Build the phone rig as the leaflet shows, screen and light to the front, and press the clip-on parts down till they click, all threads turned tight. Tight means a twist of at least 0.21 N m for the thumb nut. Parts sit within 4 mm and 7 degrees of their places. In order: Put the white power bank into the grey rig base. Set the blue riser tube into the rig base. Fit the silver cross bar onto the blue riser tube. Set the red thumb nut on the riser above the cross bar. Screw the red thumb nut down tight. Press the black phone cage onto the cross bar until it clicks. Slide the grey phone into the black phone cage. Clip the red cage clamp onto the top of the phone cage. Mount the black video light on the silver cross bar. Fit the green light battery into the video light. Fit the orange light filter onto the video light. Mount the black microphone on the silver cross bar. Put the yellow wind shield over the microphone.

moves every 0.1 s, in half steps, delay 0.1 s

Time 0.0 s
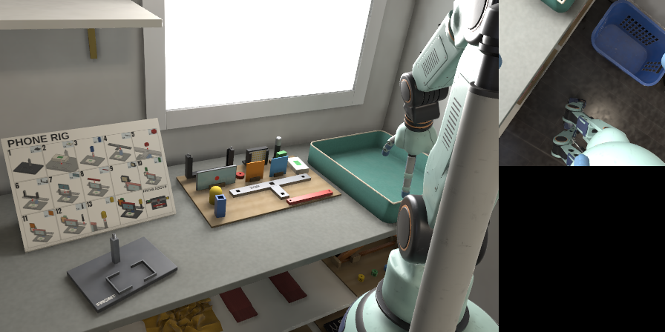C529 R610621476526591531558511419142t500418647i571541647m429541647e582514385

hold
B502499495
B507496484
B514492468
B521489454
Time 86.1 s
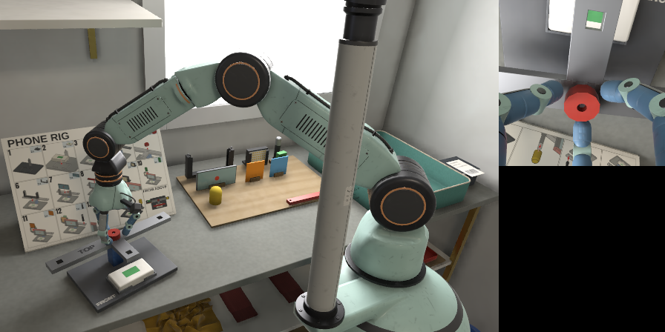C529 R429671456499600500412499452039t500473646i524514646m477514646e503561444

R500500500500390498500
R500500500500390498500
R500500500500388500500
R500500500500390502500
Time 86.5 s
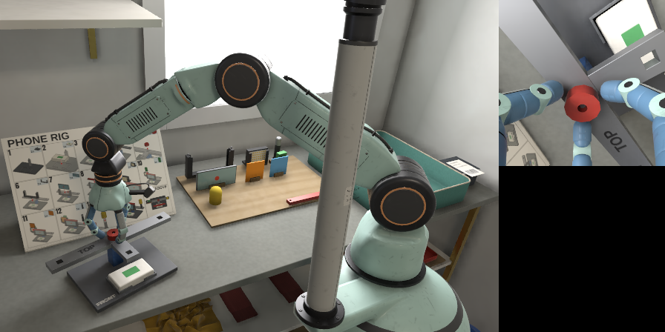C529 R429671456499600500487500401039t500473646i524514646m477514646e503561444

R500500500500390500500
R500500500500392500500
R500500500500390500500
R500500500502390500500
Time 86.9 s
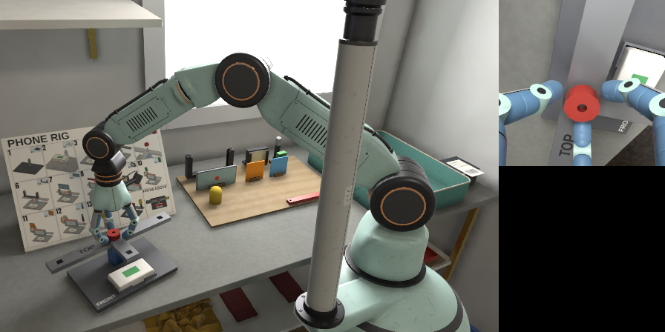C529 R429671456499600500565500424039t500473646i524514646m477514646e503561444

R500500500502396500500
R500500500500436500500
R500500500500478500500
hold
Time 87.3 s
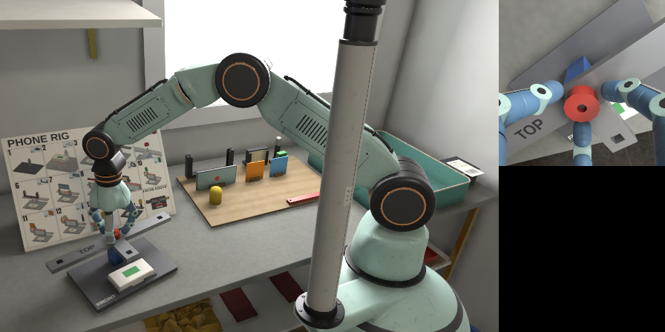C529 R429671456499600500594501465039t500473646i524514646m477514646e503561444

hold
Rt500504500i496498500m503498500
hold
hold
Rt500504500i496497500m503498500
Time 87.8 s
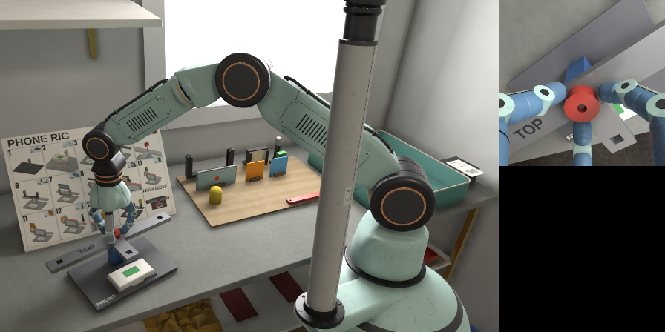C529 R429671456499600500593501464032t500476646i520512646m479512646e503561444

Rt500504500m503498500
Ri496497500m503498500
Rt500501500i497498499m502498499
Rt500507497i490494495m510494495
Rt500512494i484490491m516490491
Rt500514493i482489489m518489490
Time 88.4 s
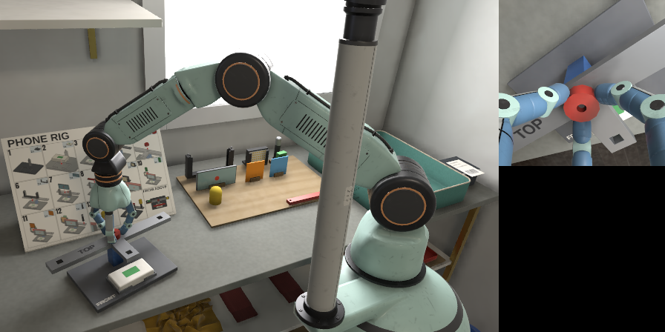C529 R429671456499600500593501464025t500480646i517510646m482511646e503561444

hold
Ri483490490m517490491
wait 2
R500500500500544500500
R500500500500586500500
R500498500500600500500
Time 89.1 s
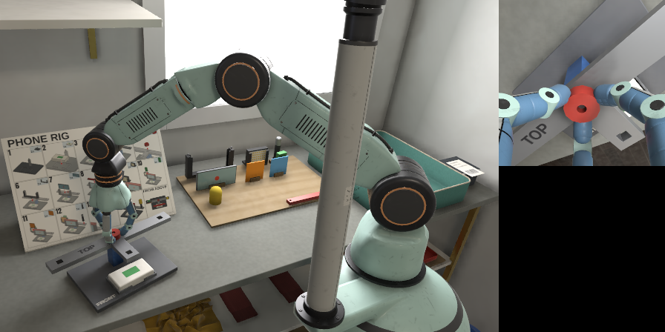C529 R429671456499600500583501444025t500480646i517510646m482511646e503561444

R500500500500602500500
R500500500500604502500
R500498500500604502500
R500498500498602500500
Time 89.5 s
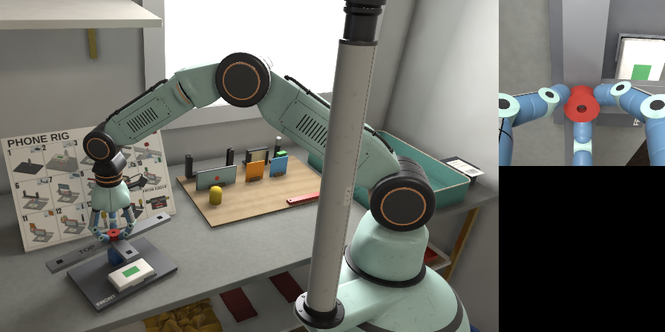C529 R429671456499600500520501402025t500480646i517510646m482511646e503561444

R500500500498604500500
R500500500500602500500
R500498500500602500500m516488491
R500500500500604500500
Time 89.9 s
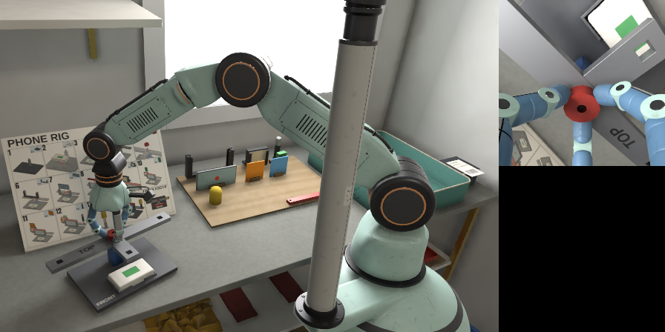C529 R429671456499600500438499422025t500480646i517510646m482511646e503561444

R500500502500604500500
R500498502500602500500
R500498500500602500500
R500500500500604500500
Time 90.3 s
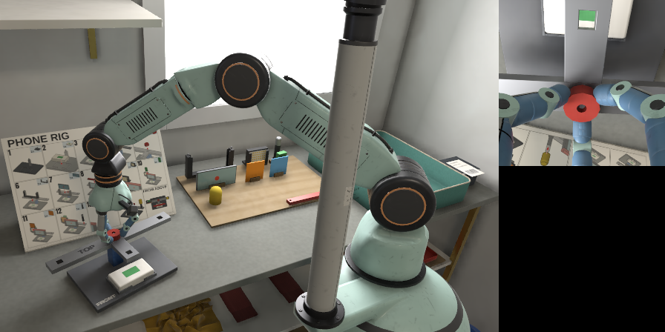C529 R429671456499600500401499488025t500480646i517510646m482511646e502561444

R502500500500604500500
R502498500500602502500
R502498500500602502500
R502500500500602500500
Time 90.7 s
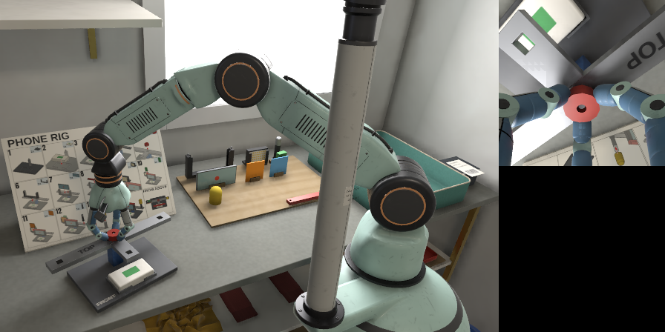C529 R429671456499600500421499562025t500480646i517510646m482511646e503561444

R500500500498602500500
R500498500500602500500
R502498500500602500500
R500500500500602500500
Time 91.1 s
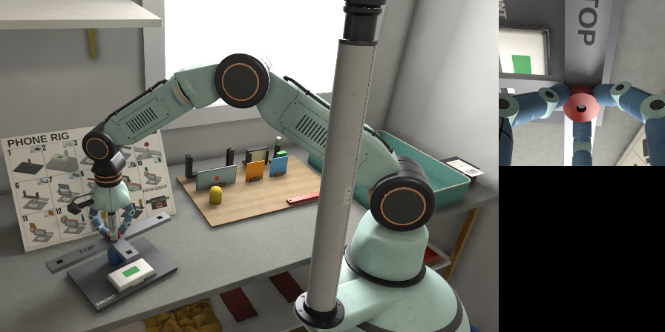C529 R429672456500600500487500599025t500480646i517510646m482511646e502561444

R500500500500604500500
R500498500500602500500
R500498500500602500500
R500500500500604500500
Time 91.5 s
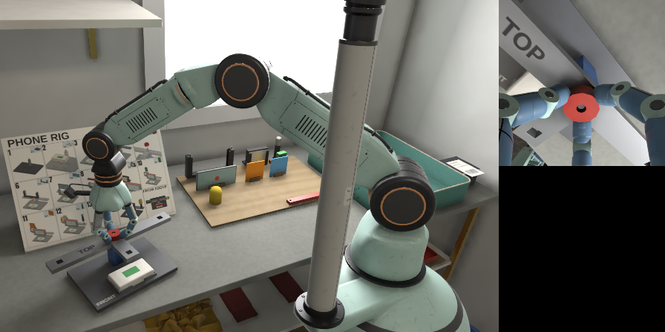C529 R429672456500600500561501579025t500480646i517510646m482511646e502561444

R500500500502604500500
R500498500502602500500
R500498500500596500500
R500500500500558500500
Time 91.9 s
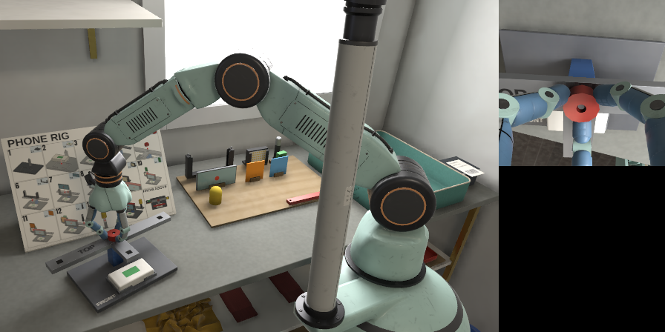C529 R429672456499600500599501515025t500480646i517510646m482511646e502561444

R500500500500520500500
hold
R500498500500500500500
hold
Rt500510496i488492494m512491494
Rt500504498i496497498m504497498
Rt500499500i501501500m499501500
Rt500497500i503502500m497502500
R500500500t500496500i503502500m497502500
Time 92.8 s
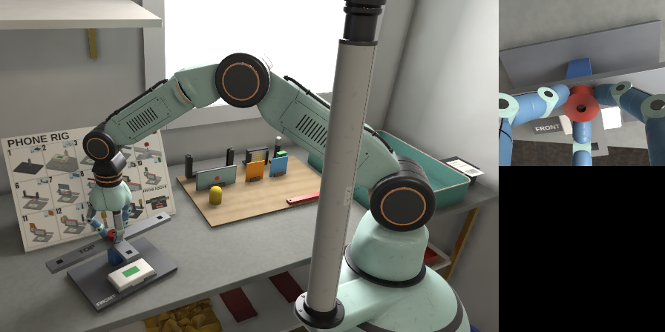C529 R429671456499600500600501506028t500478646i518511646m480511646e503561444

hold
Ri503501500
Rt500498500m499501500
Ri502501500m499501500
Rt500498501i502501501
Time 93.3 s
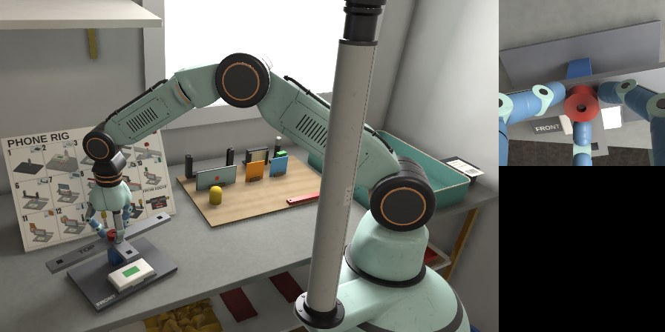C529 R429671456499600500600501506036t500474646i522513646m478513646e502561444

Rm499500501
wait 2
R500500500500454500500
R500500500500408500500
R500500500500392500500
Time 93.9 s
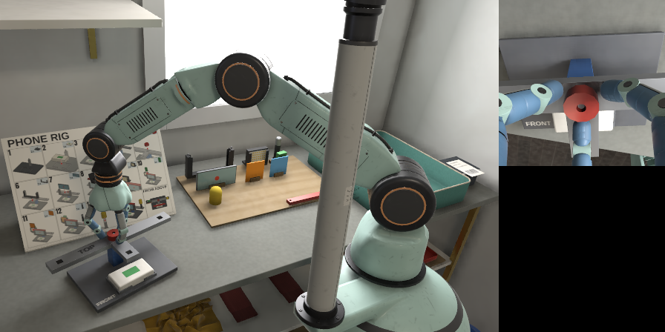C529 R429671456499600500592501539039t500472647i524514647m477513647e502561444

R500500500500390500500
R500500500500390500500
R500500500500390500500
R500500500500392500500
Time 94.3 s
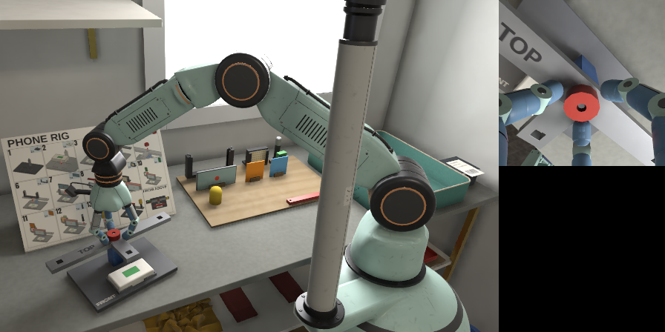C529 R429671456499600500532500595039t500472647i524514647m477513647e502561444

R500500500500392500500
R500500500500390500500
R500500500500390500500
R500500500500390500500
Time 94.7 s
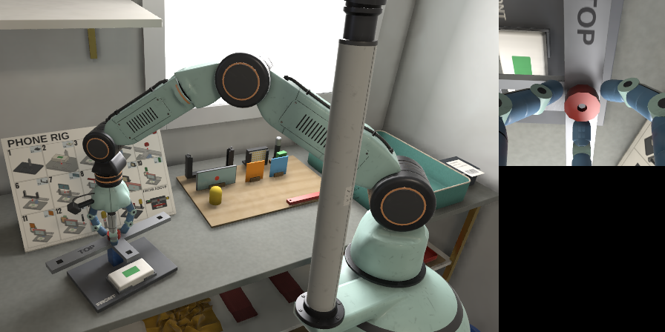C529 R429671456499600500461499592039t500472647i524514647m477513647e503561444

R500500500500390500500
R500500500500392500500
R500500500500390498500
R500500500500390498500
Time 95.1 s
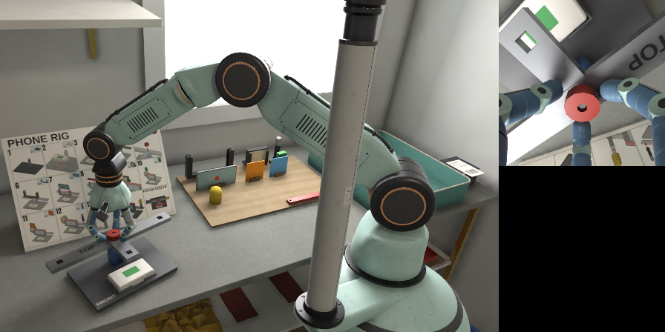C529 R429671456499600500402499522039t500472647i524514647m476513647e503561444

R500500500500392500500
R500500500500390500500
R500500500500390500500
R500500500500390500500
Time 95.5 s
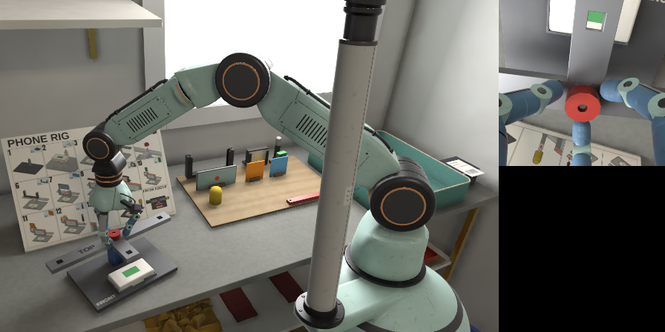C529 R429671456499600500413499452039t500472647i524514647m476513647e503561444

R500500500500390500500
R500500500500390500500
R500500500500390500500
R500500500500390500500
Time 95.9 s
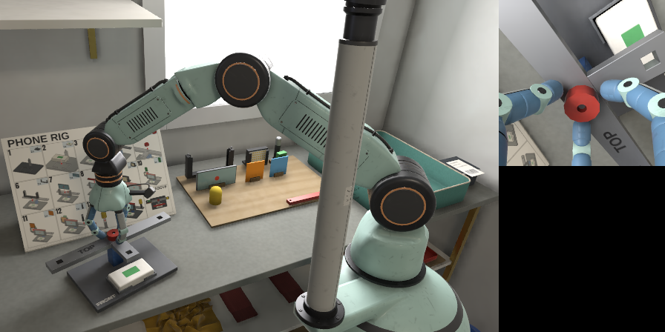C529 R429671456499600500478500403039t500472647i524514647m476513647e503561444

R500500500500390500500
R500500500502392500500
R500498500502392500500
R500498500500390500500
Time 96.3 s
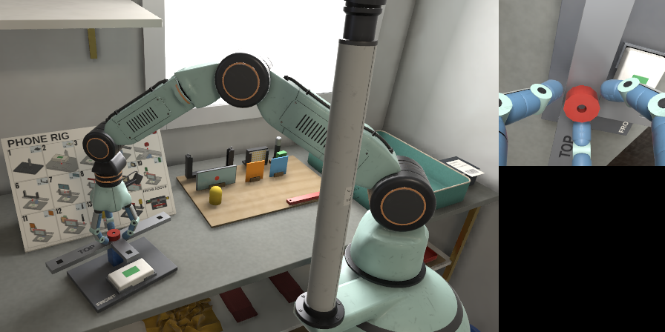C529 R429671456499600500565501424039t500472647i524514647m476513647e503561444

R500500500500396500500
R500500500500436500500
R500500500
hold
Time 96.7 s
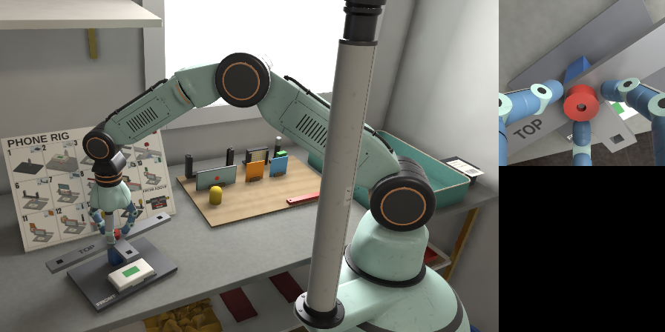C529 R429671456499600500594501465039t500472647i524514647m476513647e503561444

hold
Rt500506500i495497500m505497500
hold
Rt500506500i495497500m505497500
Rt500506500i495497500m505497500
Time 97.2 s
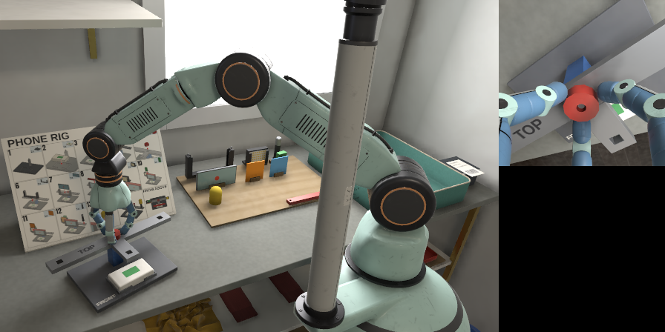C529 R429671456499600500593501464030t500477647i520512647m480511647e503561444

Rt500501500i495497500m501499500
Rt500504498i496498498m505497498
Rt500510496i489494494m512493494
Rt500513494i486492492m516491492
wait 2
R500500500500542500500
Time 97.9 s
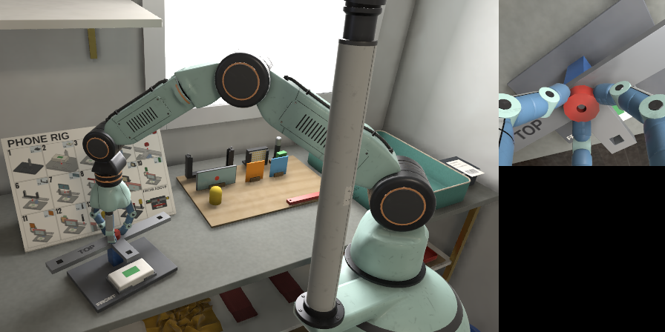C529 R429671456499600500593501464025t500479647i517510647m482510647e503561444

R500500500500586500500
R500500500500602500500i485493493m515490492
R500500500500602500500t500513494i483492491m517489490
R500498500500602500500t500514493i481491490m518488489
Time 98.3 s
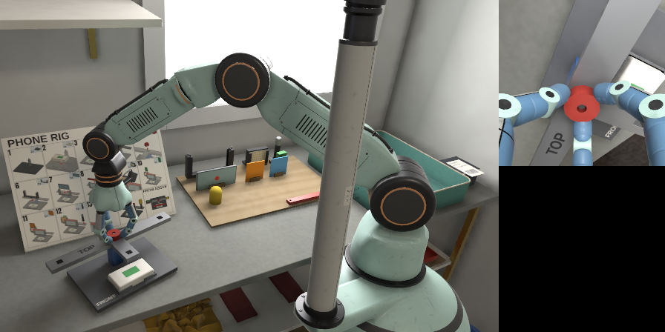C529 R429671456499600500556500417025t500480646i518510647m482511647e503561444

R500498500500604500500t500515493i480490489m519487488
R500500500500602500500
R500498500500602500500i480491489m519487489
R500498500500602500500
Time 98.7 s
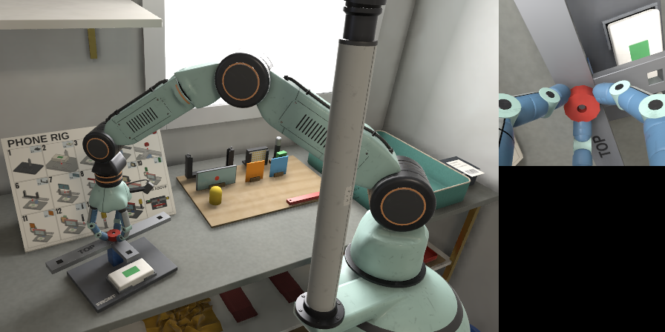C529 R429671456499600500472500404024t500480646i518509646m483511647e503561444

R500498500500602500500
R500498500500604500500
R500498500500604500500
R500498502500604500500
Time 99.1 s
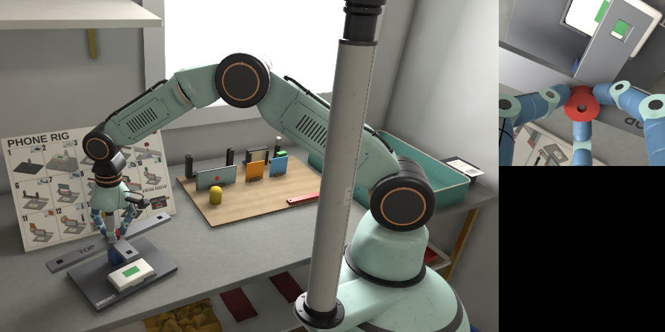C529 R429671456500600500412500452024t500480646i518510646m483511647e502561444

R500498502500602500500
R500498502500604500500
R500498502500602500500
R500498502500602500500
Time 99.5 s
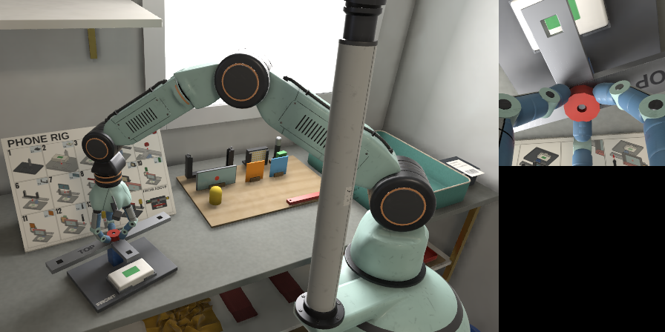C529 R429672456500600500402500518024t500480646i518509646m483511647e502561444

R500498502500602500500
R500500502500602500500i479492489m518486489
R501500502502604500500
R501498502502604500500
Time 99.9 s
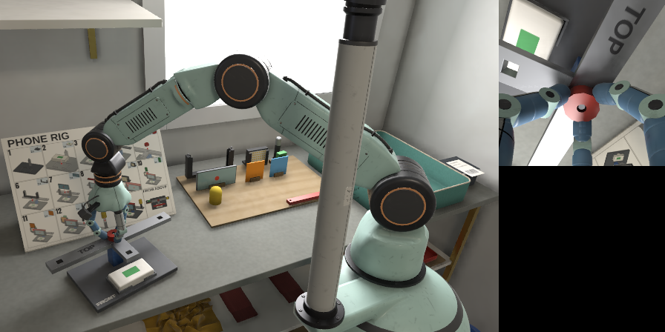C529 R429672456500600500451500587024t500480646i518509646m483510647e502561444

R502498500500602500500
R502500500500604502500
R501500502500604500500
R502500500500604500500
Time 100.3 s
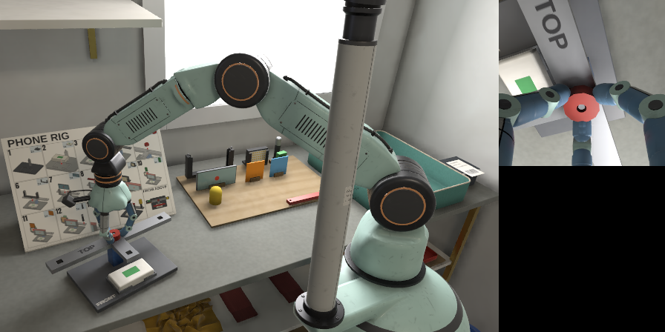C529 R429672456500600500526500597024t500480646i517510646m482510647e502561444

R502500500500604500500
R502500500500602500500
R502500500500604500500
R502500500500604500500i477496489
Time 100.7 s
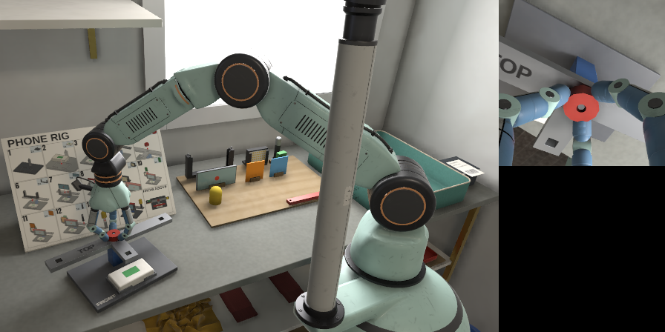C529 R429672456499600500581500558025t500480646i519506646m482510647e502561444

R502500500500596500500
R502500500500560500500i478498490m518485489
hold
hold
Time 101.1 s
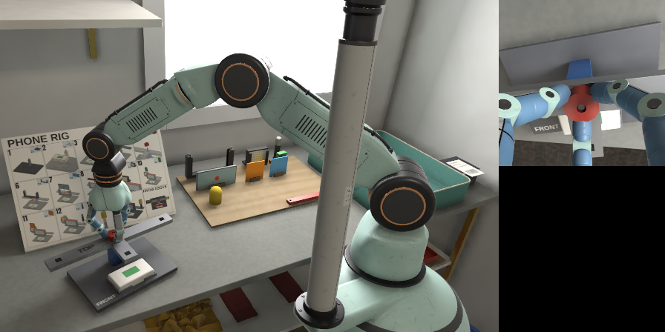C529 R429672456499600500600501506024t500480646i518507646m482510647e502561444

hold
R500500498i478499490
Rt500508497i489498496m510492495
Rt500499500i500499500m501500500
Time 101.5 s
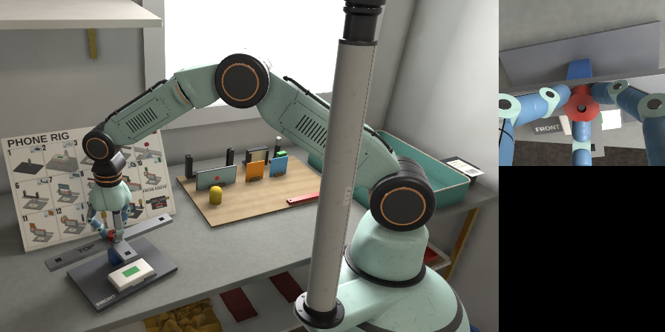C529 R429672456500600500600500506024t500480646i518508646m482510647e502561444

Rt500498500i502501500m498501500
Rt500496500i503502500m497502500
Rt500494500i505505500m495503500
Rt500494500i505506500m494504500
